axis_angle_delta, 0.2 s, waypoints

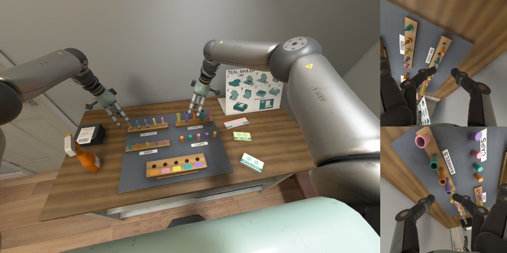R 706 -146 196, 5 26 -96, -94 33 4, 35, tips 0 -27 145, 23 103 129, 0 25 146, -23 103 129. L 711 262 191, 4 -26 -96, 94 33 -5, 29, tips 0 24 145, 23 -102 129, 0 -22 147, -23 -102 129. Base. Camera 133 -13 713, 62 -11 -78, -17 -98 0

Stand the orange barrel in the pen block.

right position: 0.1 0.2 -3.2; rotation: 0.45 -0.84 -0.29 0.3; gripper: 3.6; thumb: 0.0 0.0 0.0; index: 0.0 0.0 0.0; middle: 0.0 0.0 0.0; ring: 0.0 0.0 0.0
left position: -0.3 -0.5 -3.7; gripper: 2.9; thumb: 0.0 0.0 0.0; index: 0.0 0.0 0.0; middle: 0.0 0.0 0.0; ring: 0.0 0.0 0.0
base: 0.0 0.0 0.0
